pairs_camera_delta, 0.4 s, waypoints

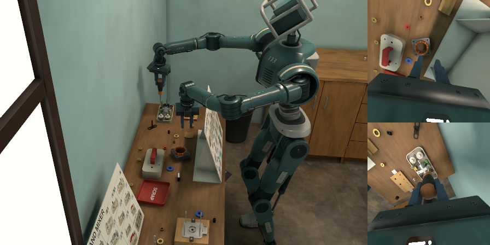R -133 -220 2207, -1 81 58, -93 -23 30, 31. L 14 14 1913, -2 82 58, 100 -3 8, 30. Base. Camera 1275, 2 -82 -56

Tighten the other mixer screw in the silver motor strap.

R: position x=+1 y=-3 z=-2 rotation rx=-0.5 ry=+13.3 rz=+9.7 grip=-31 | L: position x=-1 y=+0 z=+0 | base forward=+0 left=+0 turn_left=+0.0
